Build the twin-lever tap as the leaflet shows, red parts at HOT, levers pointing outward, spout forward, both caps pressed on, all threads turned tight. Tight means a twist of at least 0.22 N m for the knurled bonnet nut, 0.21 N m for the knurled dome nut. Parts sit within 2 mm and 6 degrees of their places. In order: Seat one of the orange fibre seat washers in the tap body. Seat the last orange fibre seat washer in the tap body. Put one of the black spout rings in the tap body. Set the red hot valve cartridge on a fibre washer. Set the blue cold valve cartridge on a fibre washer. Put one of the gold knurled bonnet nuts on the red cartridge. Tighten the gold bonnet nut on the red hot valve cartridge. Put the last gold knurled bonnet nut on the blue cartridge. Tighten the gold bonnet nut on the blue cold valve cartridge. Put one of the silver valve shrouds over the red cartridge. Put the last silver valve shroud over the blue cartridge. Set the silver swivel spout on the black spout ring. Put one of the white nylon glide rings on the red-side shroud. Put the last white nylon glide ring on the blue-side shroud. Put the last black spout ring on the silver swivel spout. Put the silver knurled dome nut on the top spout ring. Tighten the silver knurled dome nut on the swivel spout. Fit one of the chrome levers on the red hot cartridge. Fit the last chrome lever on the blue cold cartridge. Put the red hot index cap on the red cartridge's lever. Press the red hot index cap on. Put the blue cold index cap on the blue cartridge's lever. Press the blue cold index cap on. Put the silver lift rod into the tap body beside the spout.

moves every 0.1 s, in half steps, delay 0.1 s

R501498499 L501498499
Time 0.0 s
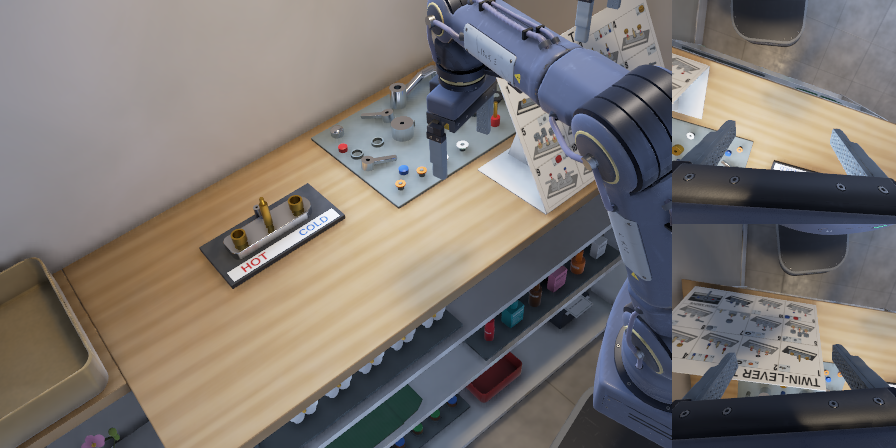C545 R590652501500600500436500423110e662601471 L525663440500600500436500423110e556600368

R501494499 L501494499
R501480499e499482501 L501480499e500482500
R501462499e500464500 L501462499e500464500
R503452497e500456500 L501452499e500456500
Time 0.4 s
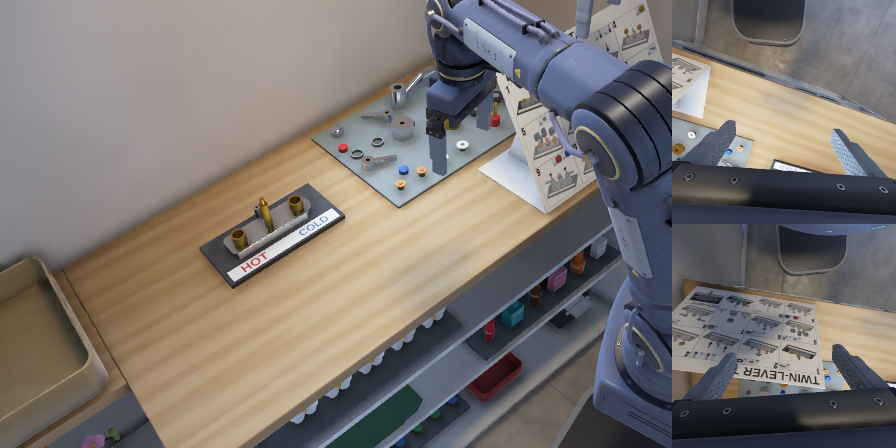C545 R590647501500600500436500423110e662597471 L525658440500600500436500423110e556596368

R503452497e499458501 L503452497e500458500
R501456499e499458501 L501456499e500458500
R501472499e500462500 L501472499e499462501
hold
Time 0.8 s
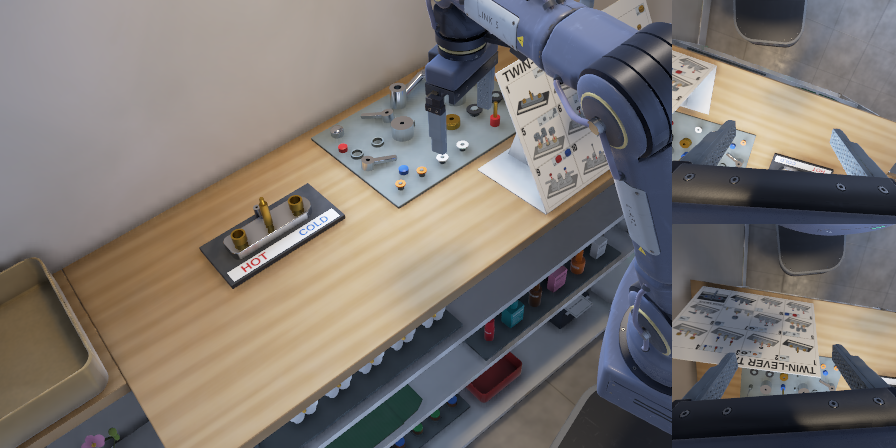C545 R590638501500600500436500423110e662588471 L525650440500600500436500423110e556587368

hold
hold
hold
hold
B500500501
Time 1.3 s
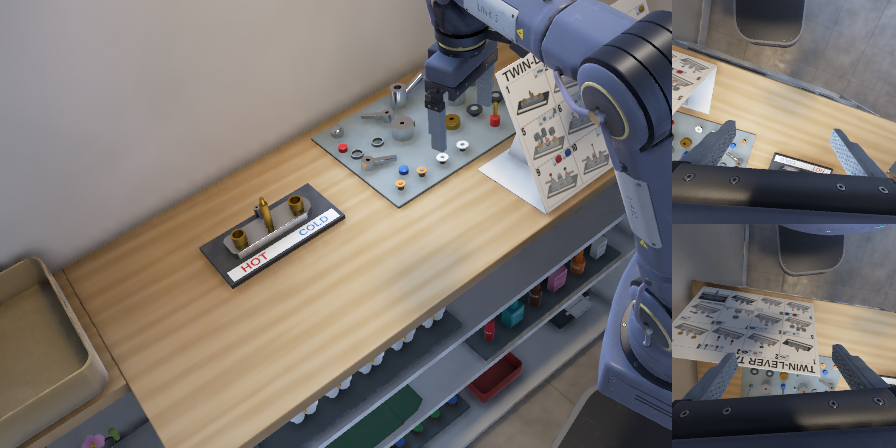C545 R590638501500600500436500423110e662588471 L525650440500600500436500423110e556587368

B501500507
B502500517
L500498497 B503501529
B504501539
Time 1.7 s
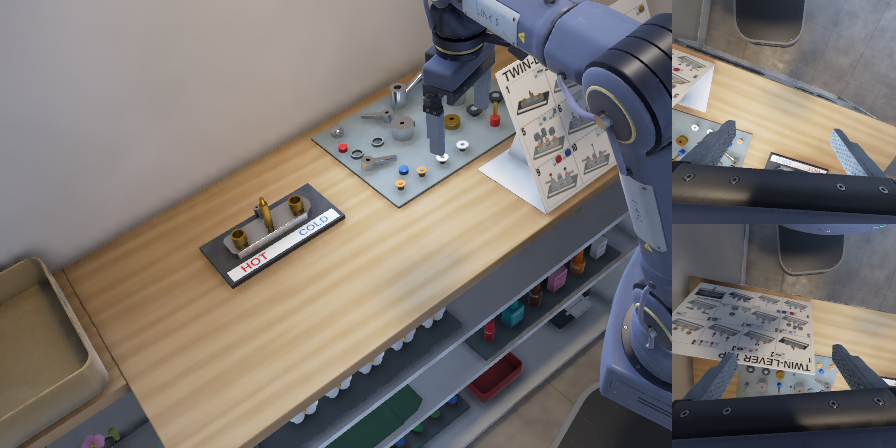C545 R584638500500600500439500420110e658588473 L523650436500600500440500420110e557587365

B506501549
B507501558
B508502565
B508502569
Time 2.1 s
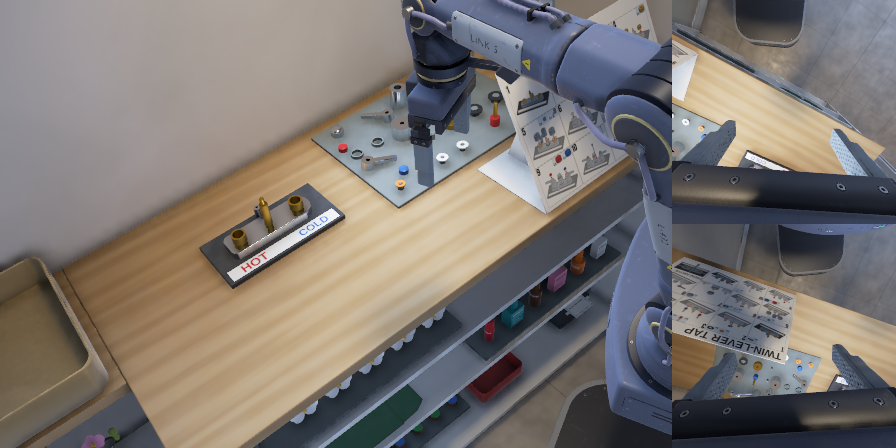C545 R562638491500600500456500410110e642588478 L514650416500600500457500410110e560587355

B508502574
B508502577
B509502579
B509502578
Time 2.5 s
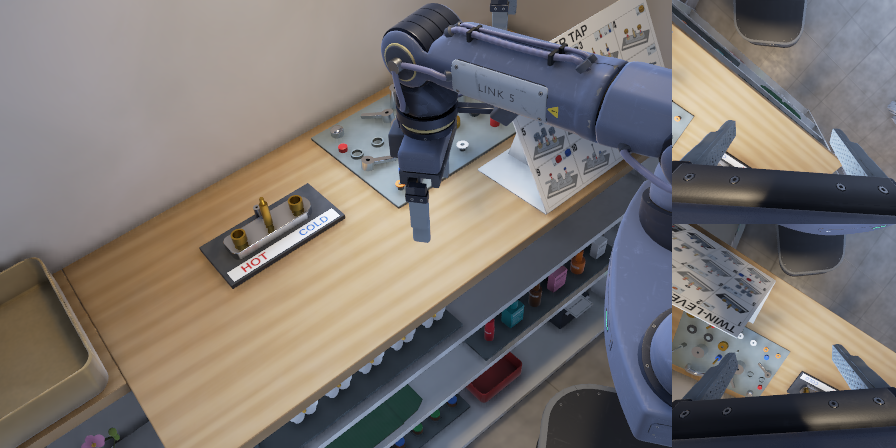C545 R542638477500600500475500403110e619588480 L509650394500600500475500403110e568587342

B509502579
B508501575
B508501569
B507501562
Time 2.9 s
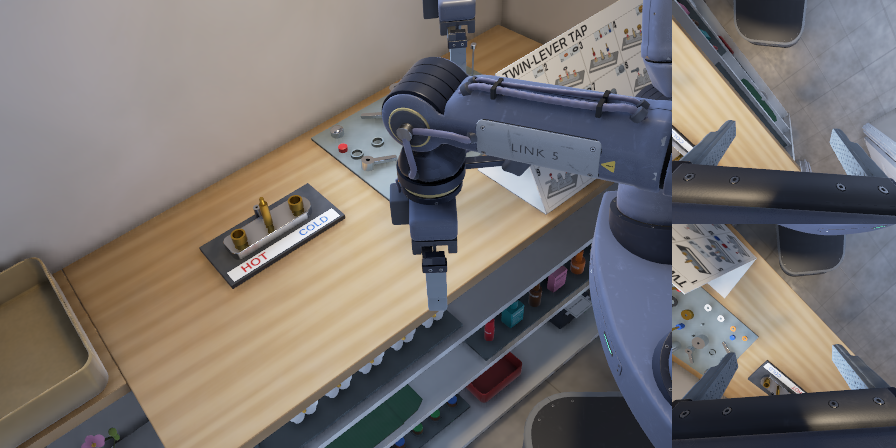C545 R522638457500600500497500400110e597588478 L509650369500600500498500400110e578587332

B507502556
B505501546
B504501536
B503500526
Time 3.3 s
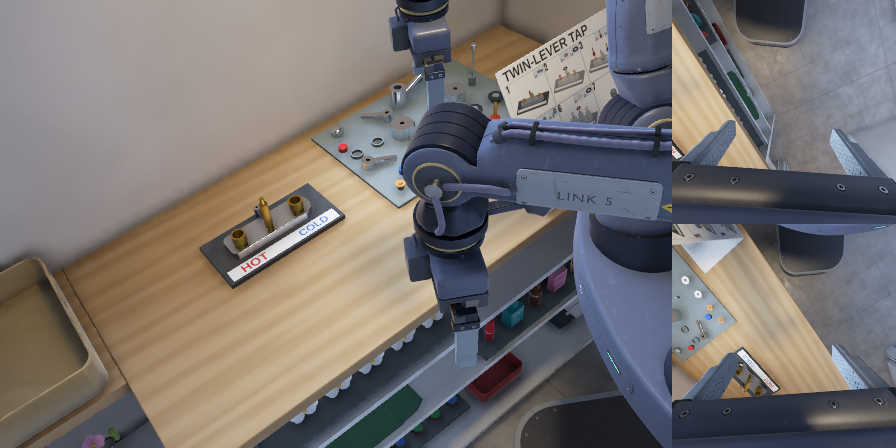C545 R512638441500600500513500401110e584588474 L513650352500600500513500401110e586587327

B502500515
B502500508
B506498516
B514495533
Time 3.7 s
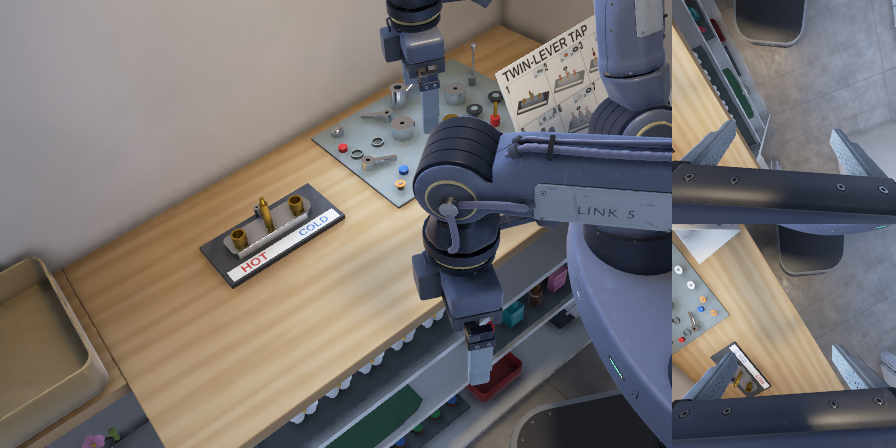C545 R508638437500600500518500402110e579588473 L514649348500600500518500402110e588587325

B520492548
B524491555
B523492554
B518494544
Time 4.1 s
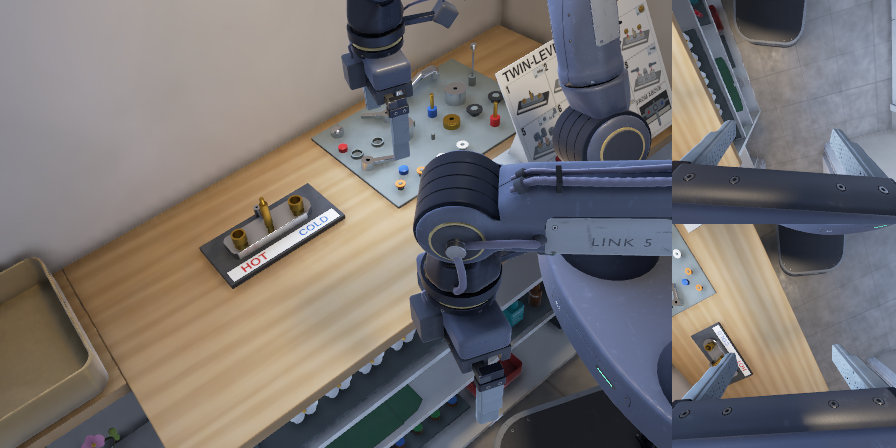C545 R494638423500600500531500405110e558588468 L512650336500600500532500405110e589587324

B509496524
hold
hold
hold
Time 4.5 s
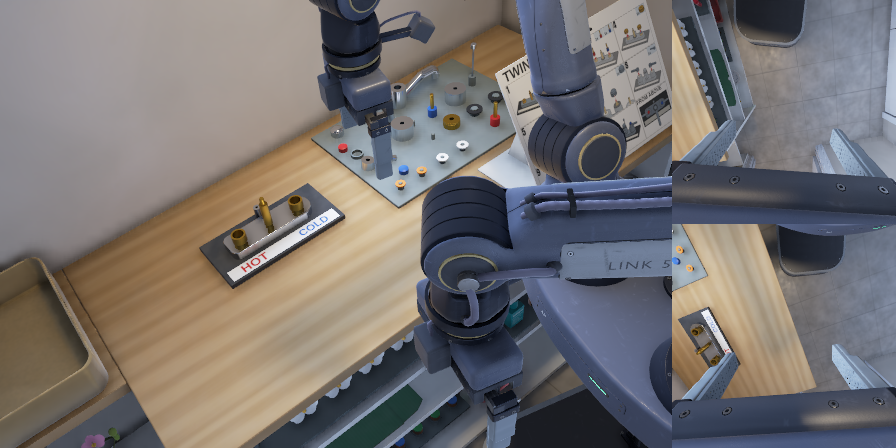C545 R491638419500600500535500406110e553587466 L513649332500600500535500407110e590587324

R498500498
hold
hold
hold
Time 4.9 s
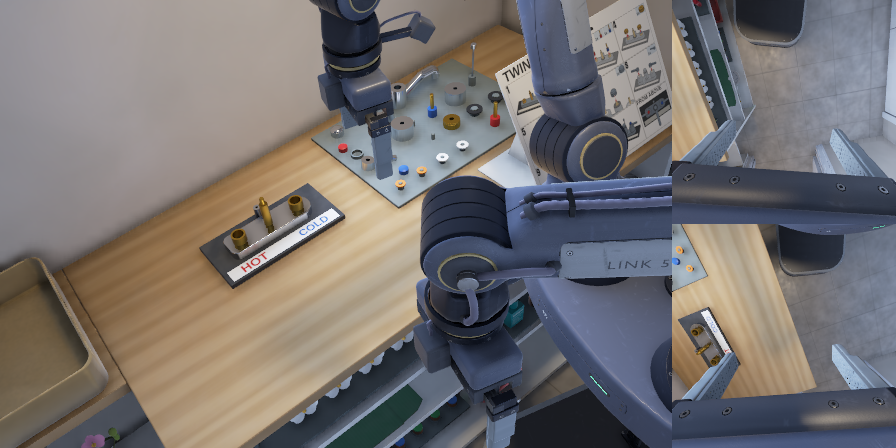C545 R491638418500600500535500406110e552588466 L512650332500600500536500407110e590587324

E498500
E483501
E456502
E421503
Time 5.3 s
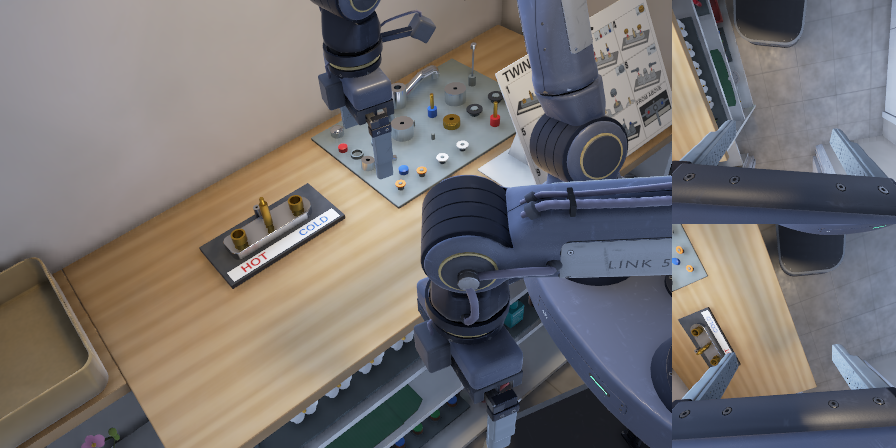C545 R491638418500600500535500406110e552588466 L512650332500600500536500407110e590587324

E390504
E368505
E359505
E365505
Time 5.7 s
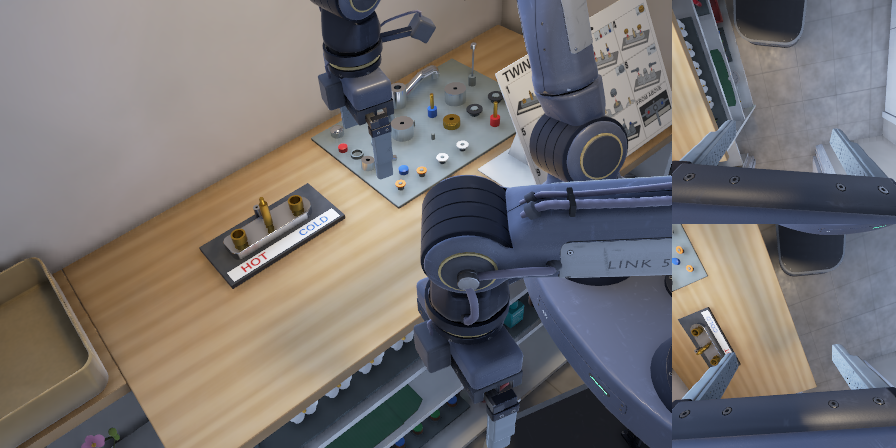C545 R491638418500600500535500406110e552588466 L512650332500600500536500407110e590587324

E384505
E415503
E450502
hold
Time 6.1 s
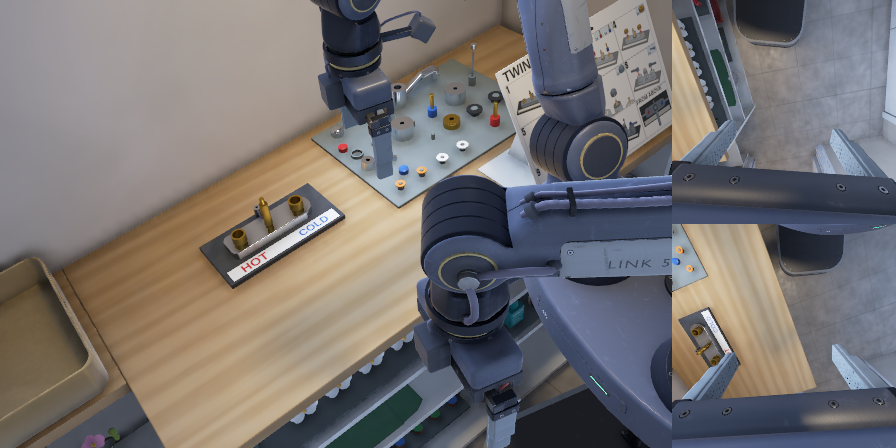C545 R491638418500600500535500406110e552588466 L512650332500600500536500407110e590587324

hold
hold
hold
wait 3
R499502504
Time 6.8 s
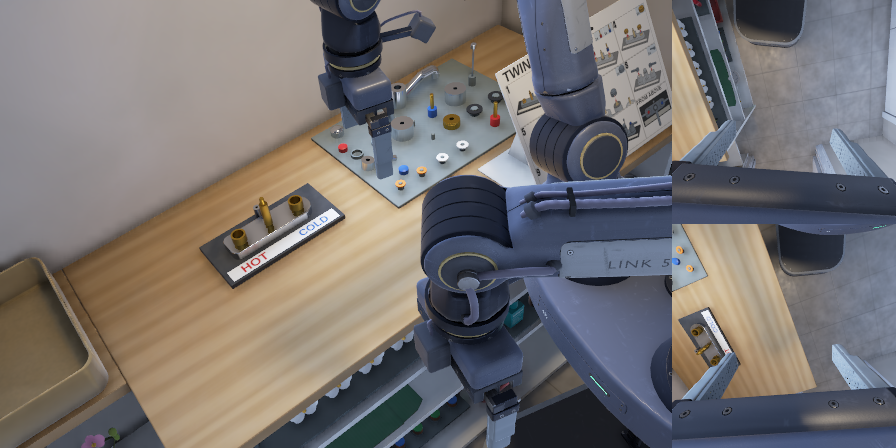C545 R491638419500600500535500406110e552588466 L512650332500600500536500407110e590587324

R493510513499504499500
R487520526497506497500
R479530540497508497500
R475538553497512497500
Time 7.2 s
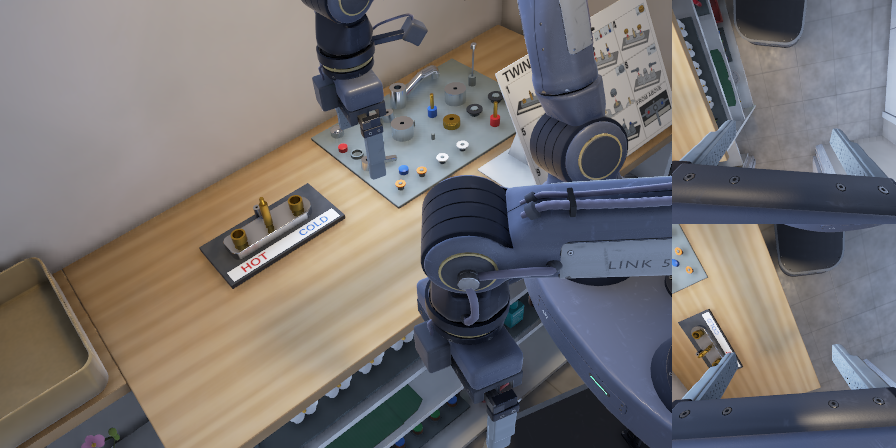C545 R487642424502600498531498405110e553588467 L512650332500600500536500407110e590587324

R474546566496516496500
R474552580496518496500
R477560594496518499500
R483566608496522499500
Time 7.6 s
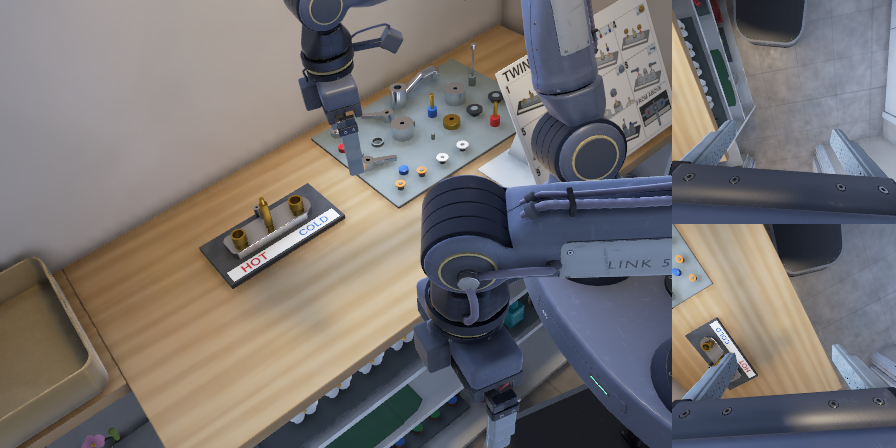C545 R481654440504600495519494402110e553588468 L512650332500600500536500407110e590587324

R495568616496524499500
R505570626497526500500
R517568628499526501500
R532566629501528501500
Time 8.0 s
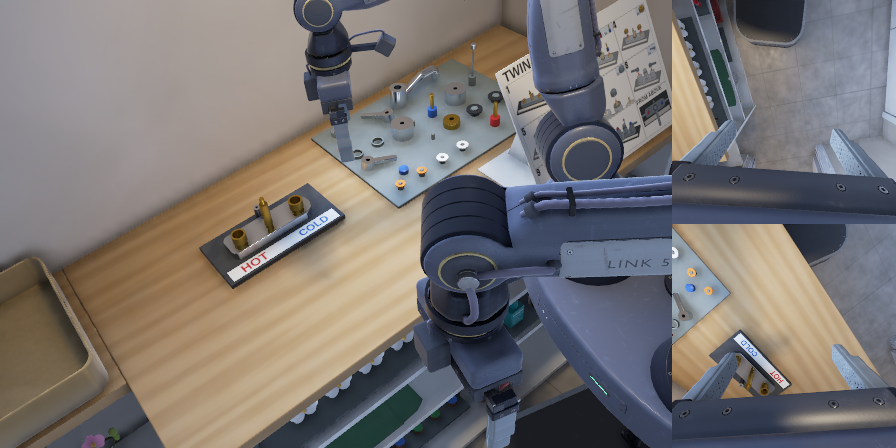C545 R482670467503600491500491400110e555588469 L512650332500600500536500407110e590587324

R546560626504528501500
R556556621504528501500
R564550616504526501500
R571544603507524501500
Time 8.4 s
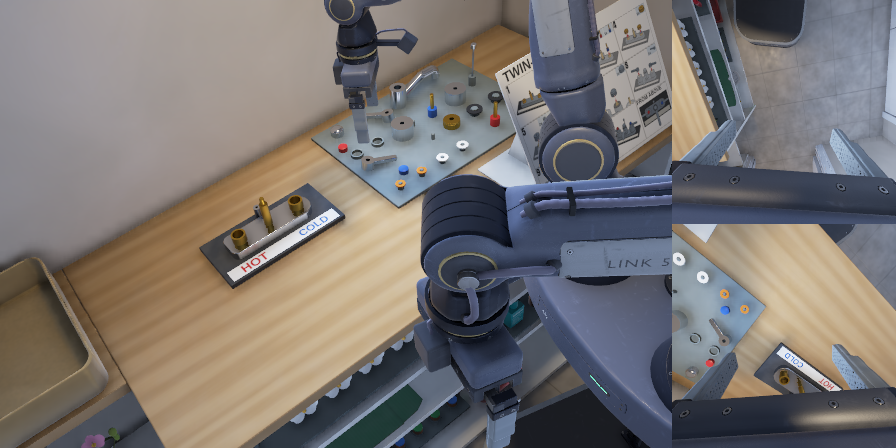C545 R493682494501600492480493402110e556588469 L512649332500600500536500407110e590587324

R572536590507522501500
R572530576507520501500
R564522563508518500500
R555516549507514498500
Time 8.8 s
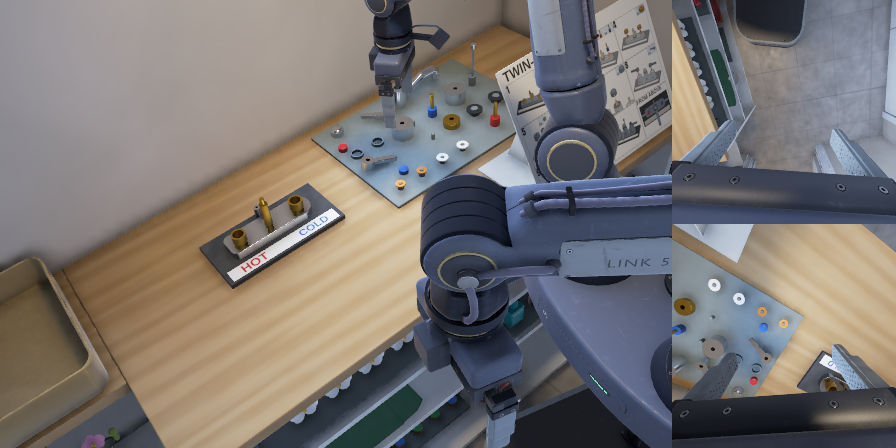C545 R507690511500600497465498406110e557588469 L512650332500600500536500407110e590587324

R541510533506510500500
R527506518
R514502508
hold
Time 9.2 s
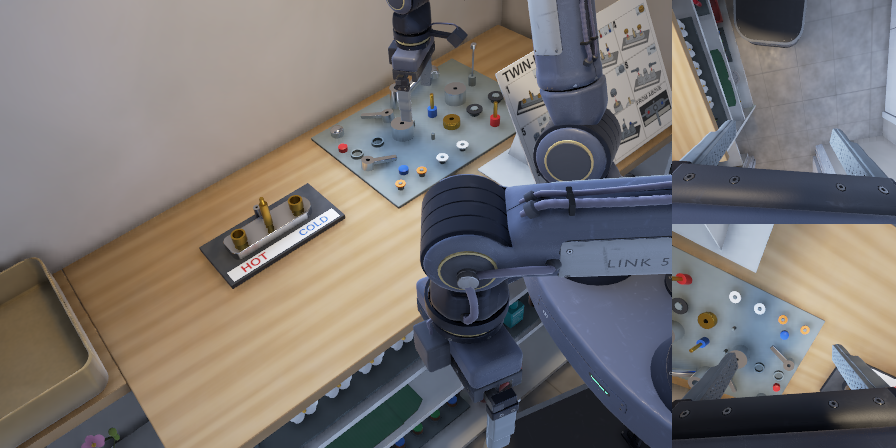C545 R513691516500600500461500408110e558588469 L512650332500600500536500407110e590587324

R501498499
hold
hold
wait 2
R504496498
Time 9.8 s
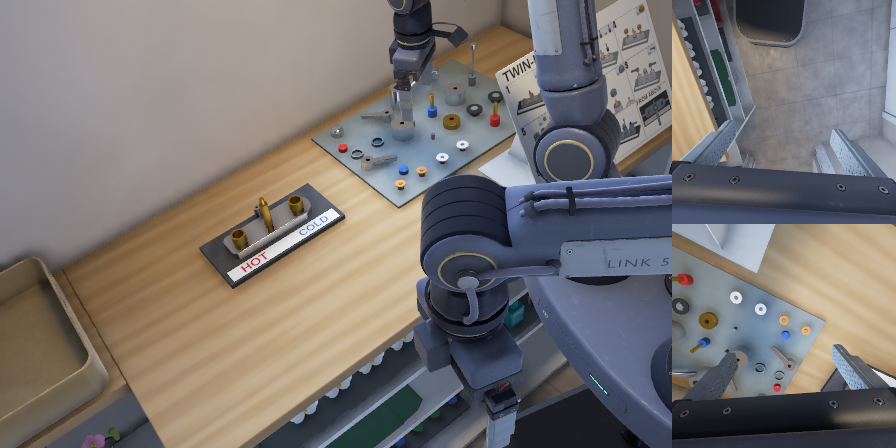C545 R513691516500600500461500408110e558588469 L512650332500600500536500407110e590587324

hold
hold
hold
R503510500500504500460
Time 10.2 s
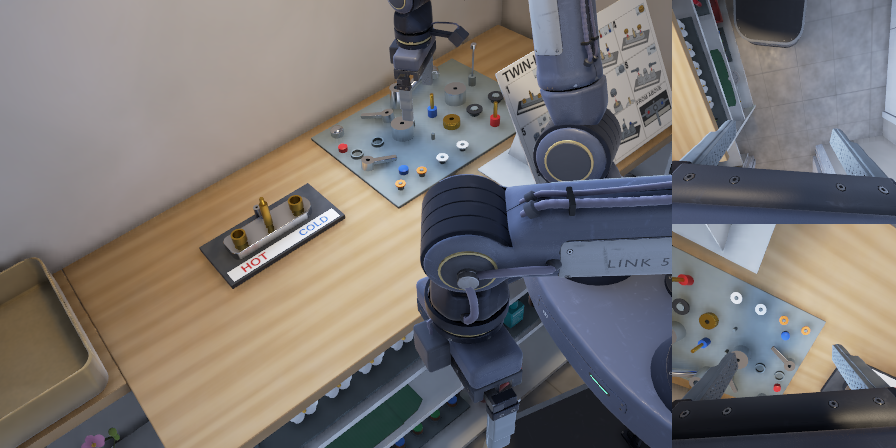C545 R513691516500600500461500408110e558587469 L512650332500600500536500407110e590587324

R503522500500508500460
R501540499500512500460
R501556499500516500460
R503574500500518500460
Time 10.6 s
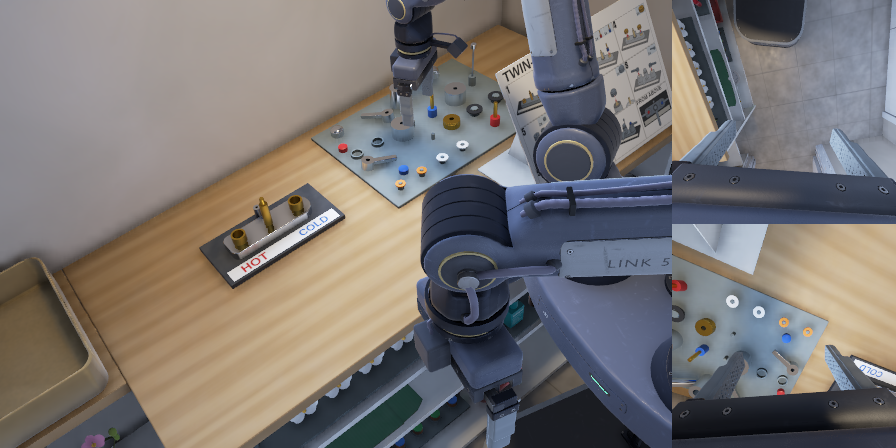C545 R513700516500600500453500412079e553589472 L512650332500600500536500407110e590587324

R501584501500522500460
R503586500500522500472
R503584500501522501500
R503574500501520501500
